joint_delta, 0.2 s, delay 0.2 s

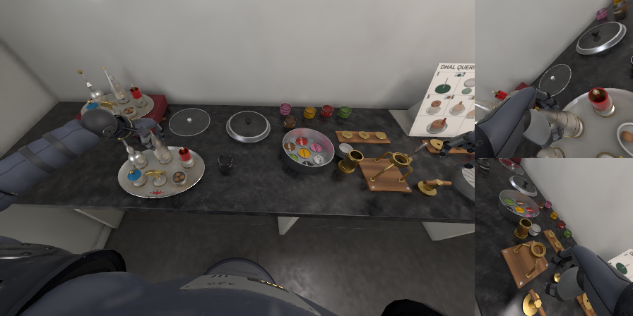R joints 49 75 -39 60 107 -74 -58, 512 -594 174, 0 0 -100, 82 58 1, 26, tips 15 26 125, 24 68 125, 6 67 126, -10 40 66, -21 39 59. L joints 16 70 -23 112 54 -56 27, 506 369 110, 3 -1 -100, -99 11 -4, 30, tips 15 -23 124, 23 -67 125, 6 -67 124, -10 -43 56, -22 -42 51. Torso joints 802. Base. Head 8 54. Camera 117 7 605, 59 8 -81, 14 -99 0

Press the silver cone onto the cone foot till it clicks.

R506498499500495497504500t500499500r500500500l500500500 L496502498499506499499484t503475493i498511497m500511496r500500500l501501500 T498 B500500500
